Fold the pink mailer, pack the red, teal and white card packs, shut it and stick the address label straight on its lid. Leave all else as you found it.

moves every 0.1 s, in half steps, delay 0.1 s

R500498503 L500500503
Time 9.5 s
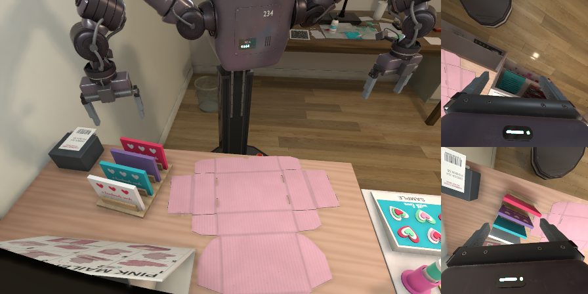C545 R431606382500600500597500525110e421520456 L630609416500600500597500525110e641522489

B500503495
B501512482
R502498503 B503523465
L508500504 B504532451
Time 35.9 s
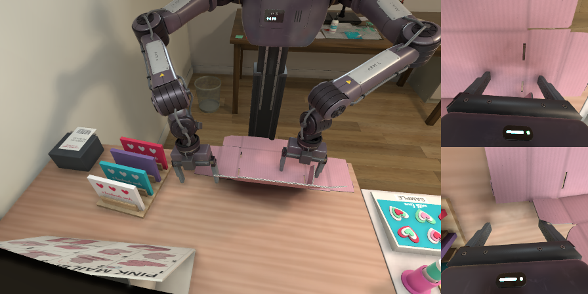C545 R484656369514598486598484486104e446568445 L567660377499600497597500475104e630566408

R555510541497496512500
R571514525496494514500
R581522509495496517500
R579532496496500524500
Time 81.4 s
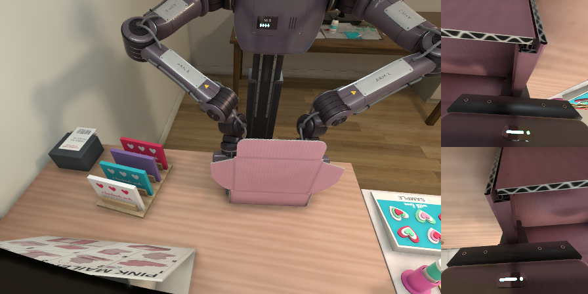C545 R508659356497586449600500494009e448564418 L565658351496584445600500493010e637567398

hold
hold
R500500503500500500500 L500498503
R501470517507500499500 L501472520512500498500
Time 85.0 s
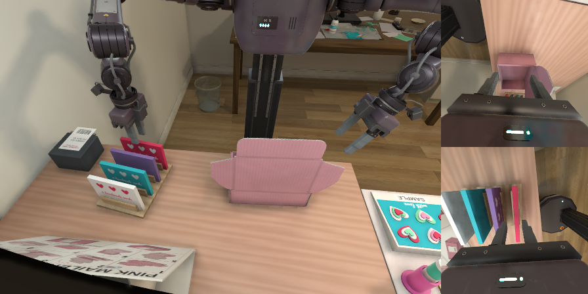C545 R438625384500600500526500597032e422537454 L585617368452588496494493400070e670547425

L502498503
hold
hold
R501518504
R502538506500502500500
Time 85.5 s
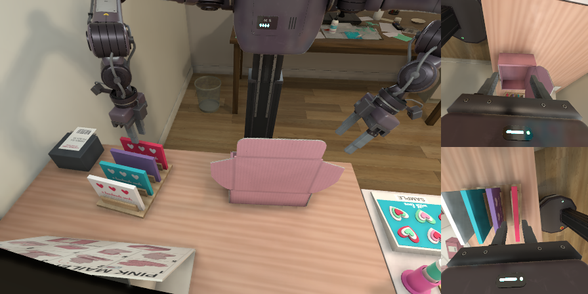C545 R438626384500600500526500597032e422538454 L585616368452588496494492400070e670547425

R502546506
R502542506497502500500
R502524506
R501506504
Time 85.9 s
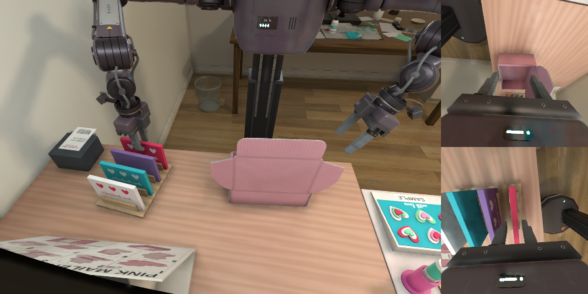C545 R439635385500600500528500596032e422540453 L585616368452588496494493400070e670547425

hold
R501498502500500500478
hold
hold
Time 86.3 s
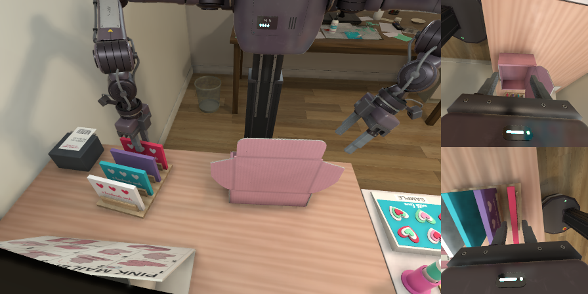C545 R439635385500600500528500596032e422540453 L585616368452588496494492400070e670547425

hold
hold
hold
hold
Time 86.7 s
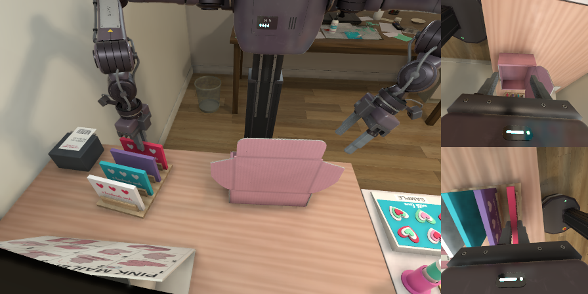C545 R439635385500600500528500596011e422540453 L585616368452588496494492400070e670547425

hold
R504454502500500500497
R510410500
R526396494e506466495
R542402492500500500507e512460483
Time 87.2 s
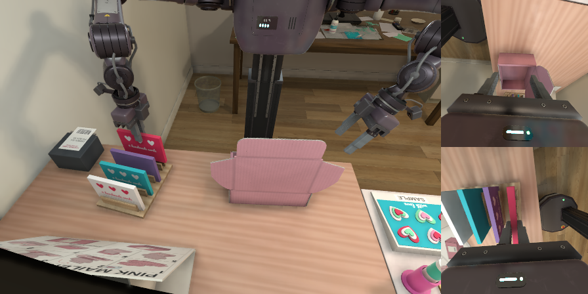C545 R441621385501600499528500596011e422536455 L585616368452588496494492400070e670546425

R557412485497498502500e517456476
R568428479492496503500e518452478
R576458473482490504500e515464483
R580488469472486504500e508484488
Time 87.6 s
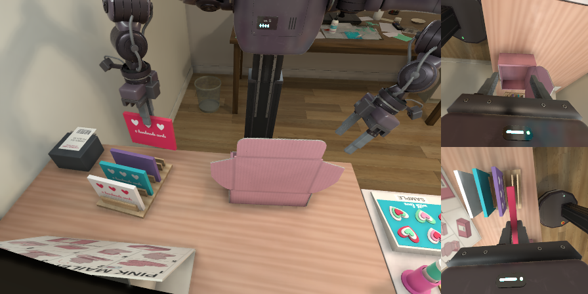C545 R455606380498600492524508597011e425527451 L585616368452588496494493400070e670546425

R578508469468484505500e504498489
R575518469467482503500e504504486
R579522468467484503500
R589520468470486504500
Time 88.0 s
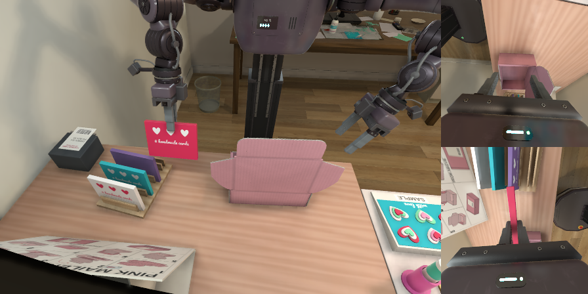C545 R473609372497595468511532594011e427527448 L585616368452588496494492400070e670547425

R598516476480490503500
R602514483488494502500e550480422
R604512486494496499500e562480417
R605510491e572484417
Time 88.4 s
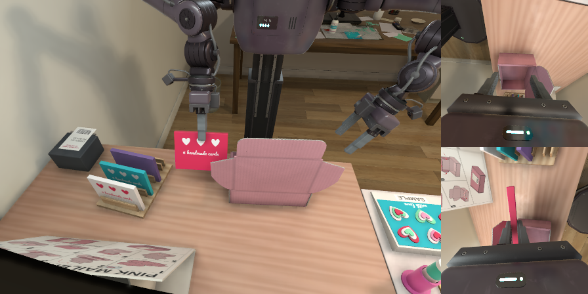C545 R495613367497591458505542591011e437524432 L585616368452588496494492400070e670546425

R603508492e582490420
R602508493e585494427
R601508492e589500435
R602508490e594504441
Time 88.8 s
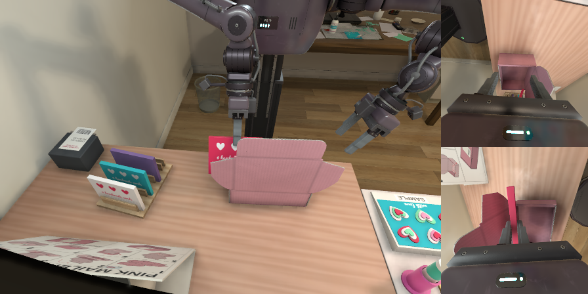C545 R518615365498591458505542591011e456522416 L586617368452588496494493400070e670547425

R602510490e597508449
R593508492
R557504498
hold
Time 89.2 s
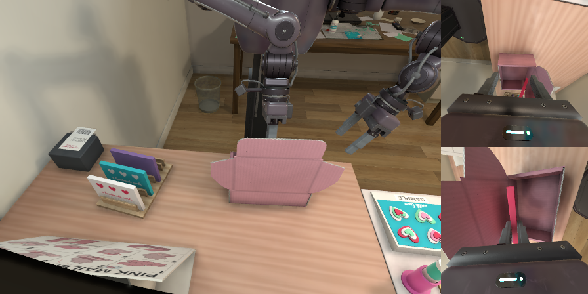C545 R538617363497591458505542591011e474524407 L586617368452588496494493400070e670547425

hold
R492498503
hold
hold
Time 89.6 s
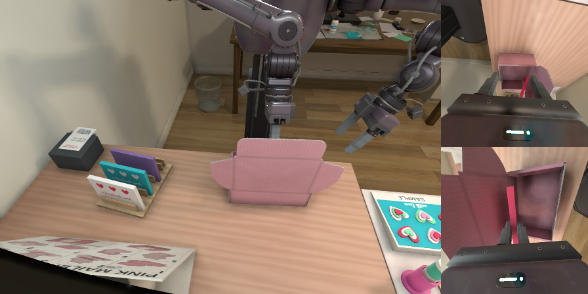C545 R537617363498591458505542591011e473524407 L585616368452588496494492400070e670547425

hold
R498498501
R496498501
hold
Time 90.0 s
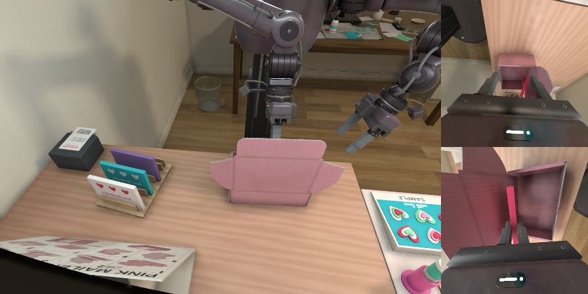C545 R537617362498591458505542591011e473524407 L586617368452588496494493400070e670547425

hold
hold
R498536497
R498572491
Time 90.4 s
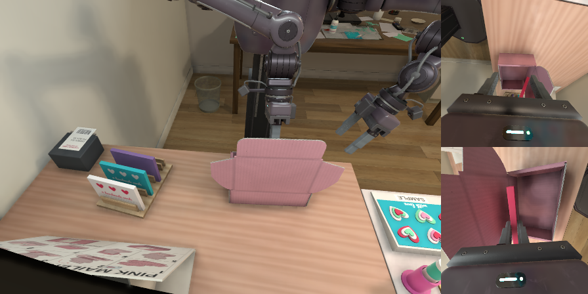C545 R537620362498591458505542591011e474526407 L586616368452588496494492400070e670547425

R499586486e521550481
R499580486e519544485
R498558488
R498536494499500498540
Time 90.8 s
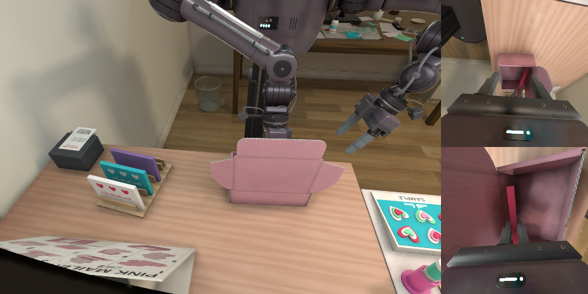C545 R537637358498591458505542591011e477535403 L586617368452588496494493400070e670546425

R496516498498500501540
R497502502498500501540
R498500501500500500540
R500500500500500500537
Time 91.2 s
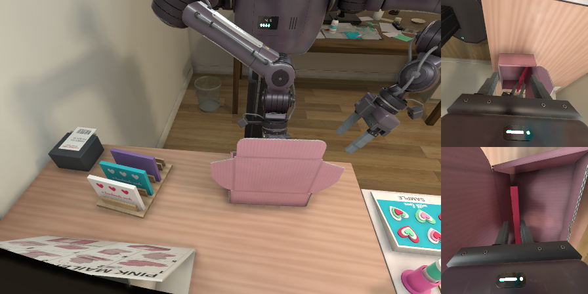C545 R537639358497591458505543590037e477537403 L586616368452588496494492400070e670547425

R498498501
hold
hold
hold
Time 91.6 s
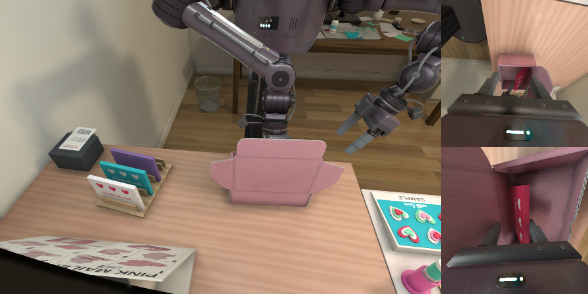C545 R537640358497590458505543590060e478537403 L586617368452588496494493400070e670547425

R498508507
R500518513
R501528520
R500534526
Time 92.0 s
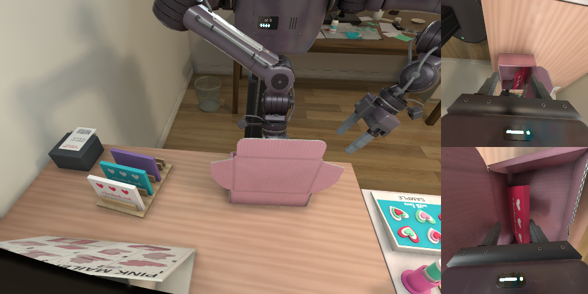C545 R537643360497591458505543590060e478539403 L586616368452588496494492400070e670546425

R500538526
R499540521e510522497
R500540516e513524494
R498540514502502499500e510524497
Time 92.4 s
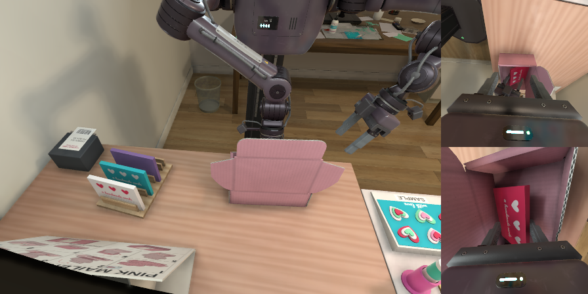C545 R537652364497590457505543590060e480544402 L586616368452588496494492400070e670547425

R498528517514500499500
R500514523529500498500
R500504526533500497500
R500504526532500498500
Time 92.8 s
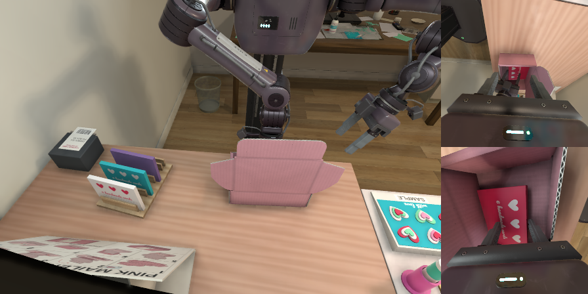C545 R538657369499597474506526596060e480547402 L586616368452588496494493400070e670547425

R500502516520500499500
hold
hold
hold
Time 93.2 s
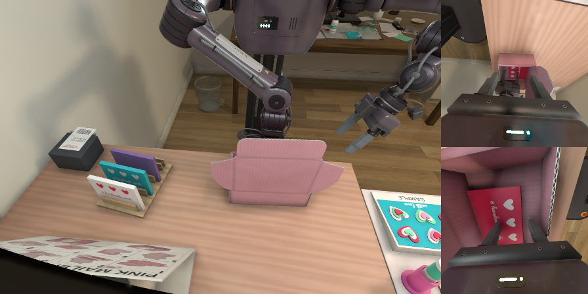C545 R538657370499598483506517598060e480547402 L586616368452588496494492400070e670547425

hold
hold
R497498502
R495498504
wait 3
R487460500504500499500
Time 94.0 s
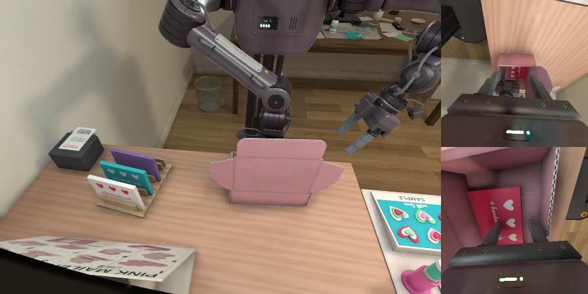C545 R537657370499598483506517598060e480547402 L586616368452588496494493400070e670547425

R478420497512500498500
R472404497514500499500e473442511
R466412499513500500472e473444514
R442436500510506500500
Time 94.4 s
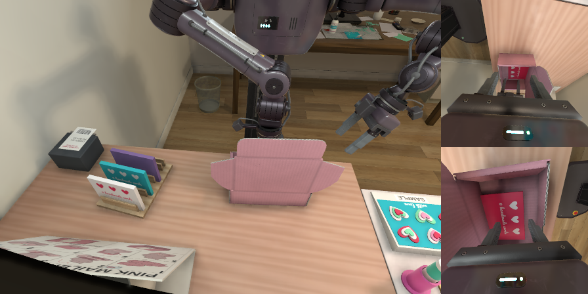C545 R533641369500600490506510599060e473536404 L585617368452588496494493400070e670547425

R411464504507510499500
R398478507504512499500
R395480506504512499500
R395478506504512499500e434486542
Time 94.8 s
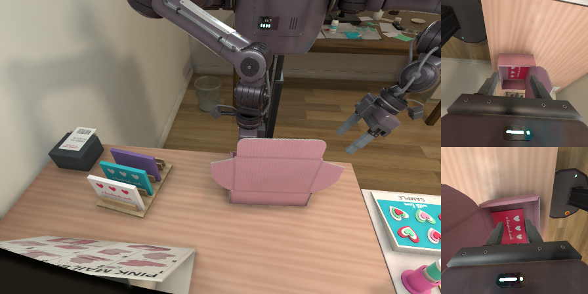C545 R514633370500600495514505599033e456532412 L585616368452588496494493400070e670547425

R398478507503512500500e441484544
R400478506503510500500e446488545
R398480504504510499500e451494544
R398482500503510500500e458496541
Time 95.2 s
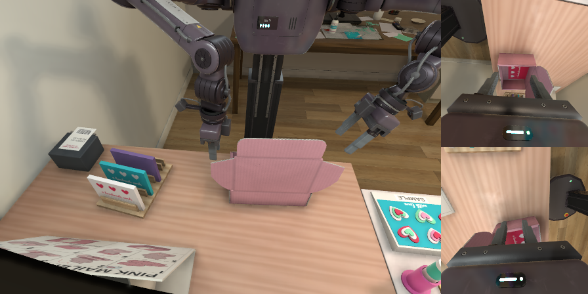C545 R491628371500600498522502598032e443529423 L586616368452588496494493400070e670547425

R397486495503508500500e466498537
R397490490503506500500e474498531
R398492484
R400494480
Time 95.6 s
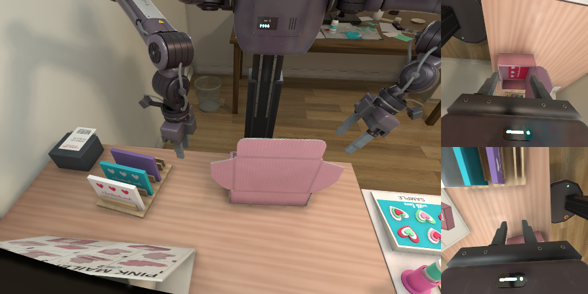C545 R468626369501600500527500596032e436529431 L585616368452588496494493400070e670547425

R401496479
R400496477
R400498477e503502495
R400496477e505508491
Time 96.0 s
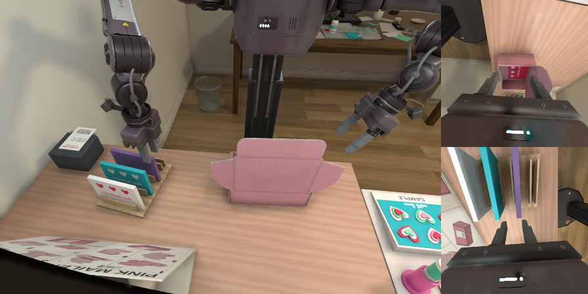C545 R446625363500600500527499596032e434530433 L585616368452588496494492400070e670547425

R409496478e509518483
R444498488
R483498498
hold
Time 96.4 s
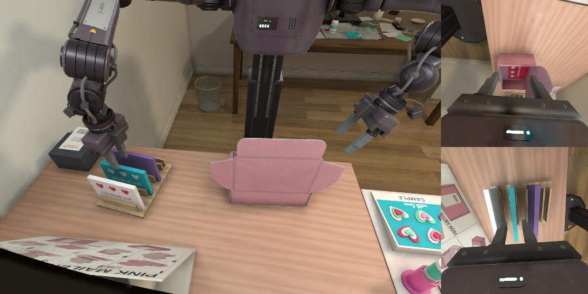C545 R430625359501600500527500596032e435532431 L585616368452588496494493400070e670547425

hold
hold
hold
R502500503
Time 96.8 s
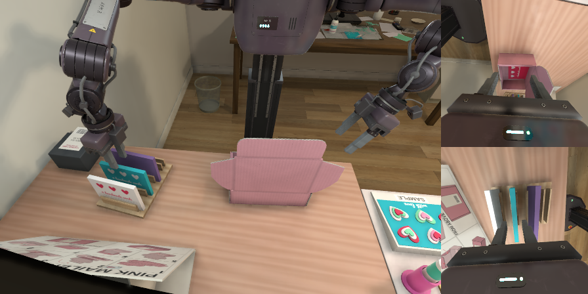C545 R430625360500600500527500596032e435532431 L585616368452588496494492400070e670547425

R505500503
hold
hold
hold
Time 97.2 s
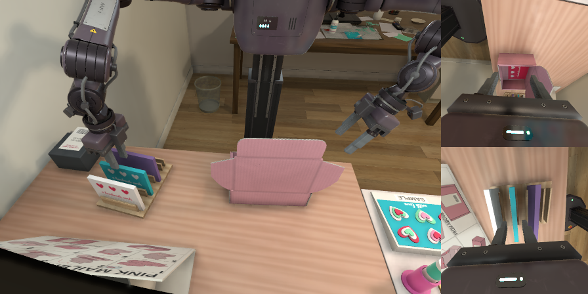C545 R431625360500600500527500596032e435532431 L585616368452588496494492400070e670547425

R501518502
R501538502
R502546503
R501542502e499532493
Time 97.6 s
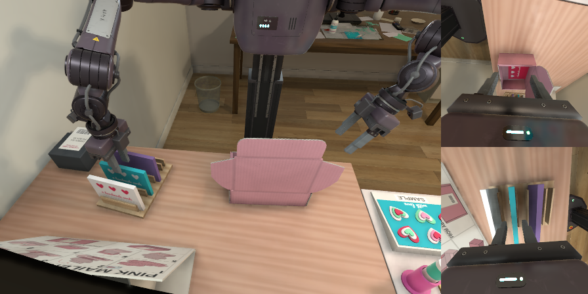C545 R431632360500600500527500596032e435536430 L585616368452588496494493400070e670547425

R501524502
hold
hold
R502498503498502501478
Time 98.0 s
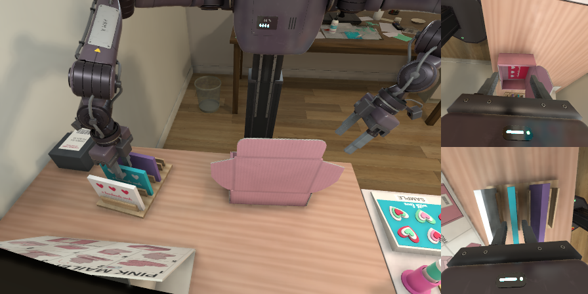C545 R431635359500600500527500596032e435538429 L585616368452588496494492400070e670546425

hold
hold
hold
hold
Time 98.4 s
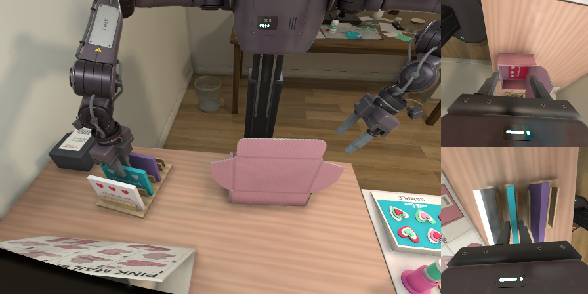C545 R431635359500600500528501596012e435539430 L585616368452588496494493400070e670547425

R500498503500500500497
hold
hold
R502498503
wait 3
R504456502
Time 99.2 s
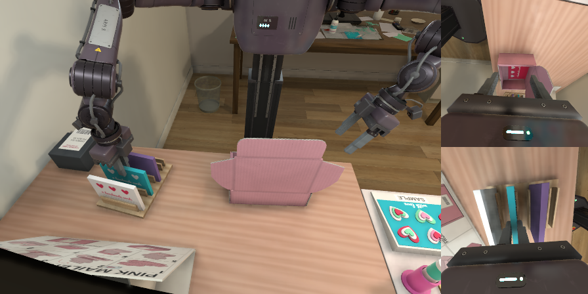C545 R431635360500600500528500596011e435539430 L585616368452588496494492400070e670546425

R508414501
R523398497
R539406495
R551414490499498498500e520460489
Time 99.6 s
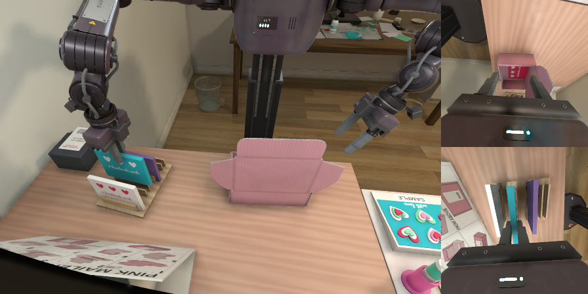C545 R436616359500600499528501596011e435531432 L585616368452588496494492400070e670546425

R562424492496496501500e519454495
R573450506487494503500e499466518
R583476521480490503500
R585500533472486504500
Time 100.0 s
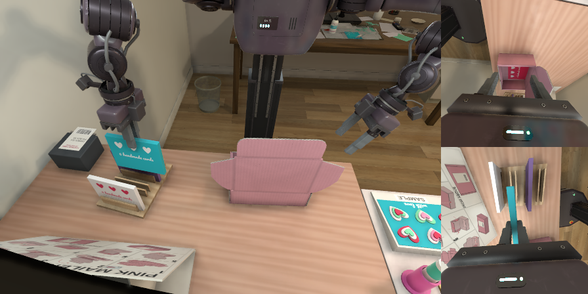C545 R452605359498600490523510597011e434524437 L586617368452588496494493400070e670547425

R586512534470484504500
R587520536470484504500
R589520532471486505500
R592518526475488504500
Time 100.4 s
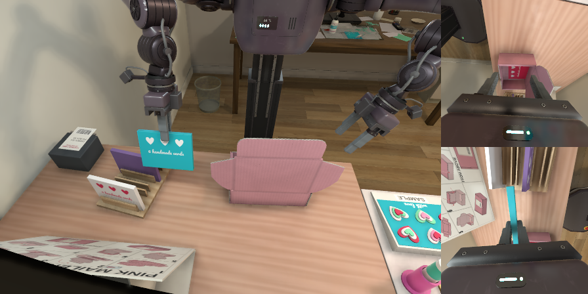C545 R471609366496594467511533594011e428528445 L585616368452588496494492400070e670547425

R595516519481490502500
R596514508488494502500
R598510499494496499500
R597508494e565480421
